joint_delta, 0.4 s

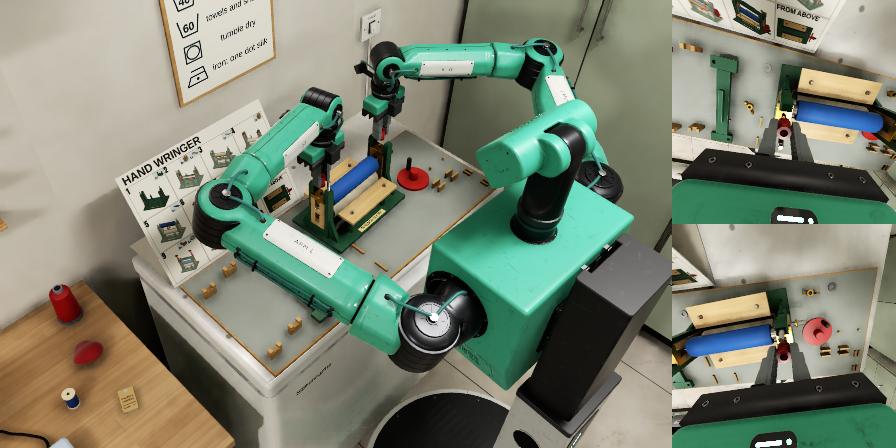R joints 99 40 -90 98 -83 95 -129, 600 -192 210, 0 0 -100, 12 -99 0, 19. L joints 105 22 -97 96 -76 87 -101, 572 35 209, 0 0 -100, 12 -99 0, 19. Torso joints 628. Camera -268 775 1267, 49 -46 -74, -67 -74 2

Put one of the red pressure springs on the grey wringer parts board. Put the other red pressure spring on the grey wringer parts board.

R506498504496506508499481 L506500505497507508498481
